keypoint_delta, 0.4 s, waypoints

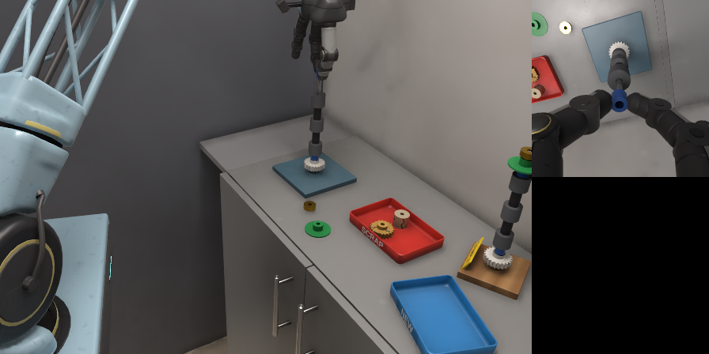R 122 428 1149, 0 100 1, -20 -1 98, 12, tips 0 -20 175, 30 100 174, 0 15 178, -30 94 176. Camera 1514, 0 53 85, 100 -1 0

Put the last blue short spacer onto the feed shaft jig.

R500513499498499513503499489t500505498i500500500m500489496r500500500
